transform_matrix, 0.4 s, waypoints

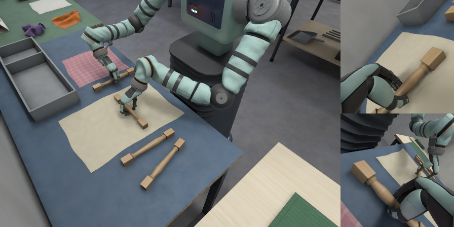R 414 -219 16, 0 0 -100, -2 100 0, 15, tips 13 27 104, 18 54 105, 3 54 105. L 470 -1 19, 0 0 -100, -100 1 0, 20, tips 12 -22 104, 17 -55 106, 3 -55 105. Base. Camera 725 559 679, -42 -50 -75, -76 65 0
right matrix: -1.000 -0.020 0.002 0.414 -0.020 1.000 -0.002 -0.219 -0.002 -0.002 -1.000 0.016; gripper: 0.015; thumb: 0.013 0.027 0.104; index: 0.018 0.054 0.105; middle: 0.003 0.054 0.105
left matrix: -0.010 -1.000 -0.002 0.470 -1.000 0.010 0.004 -0.001 -0.004 0.002 -1.000 0.019; gripper: 0.020; thumb: 0.012 -0.022 0.104; index: 0.017 -0.055 0.106; middle: 0.003 -0.055 0.105
base: 0.000 0.000 0.000

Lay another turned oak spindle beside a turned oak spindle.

right matrix: -1.000 -0.020 0.002 0.414 -0.020 1.000 -0.003 -0.219 -0.002 -0.003 -1.000 0.017; gripper: 0.000; thumb: 0.014 0.039 0.100; index: 0.017 0.045 0.102; middle: 0.003 0.049 0.103
left matrix: -0.010 -1.000 -0.002 0.469 -1.000 0.010 0.004 -0.001 -0.004 0.002 -1.000 0.024; gripper: 0.024; thumb: 0.012 -0.020 0.104; index: 0.017 -0.058 0.106; middle: 0.003 -0.058 0.105
